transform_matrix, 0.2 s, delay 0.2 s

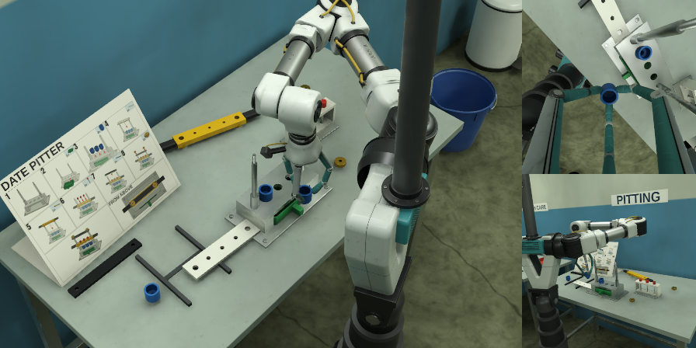R 249 -162 179, -3 -10 -99, 7 -99 10, 30, tips 0 -21 199, 19 11 199, -18 11 199. Base. Camera -115 945 1503, 27 -62 -74, -92 -39 0
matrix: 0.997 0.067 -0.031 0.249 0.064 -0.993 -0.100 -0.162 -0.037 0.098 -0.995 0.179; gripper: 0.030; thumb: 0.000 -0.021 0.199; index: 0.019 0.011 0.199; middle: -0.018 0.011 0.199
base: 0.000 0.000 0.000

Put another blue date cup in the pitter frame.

matrix: 0.997 0.065 -0.036 0.247 0.061 -0.992 -0.112 -0.177 -0.043 0.110 -0.993 0.185; gripper: 0.015; thumb: 0.000 -0.015 0.197; index: 0.010 0.005 0.196; middle: -0.009 0.006 0.196
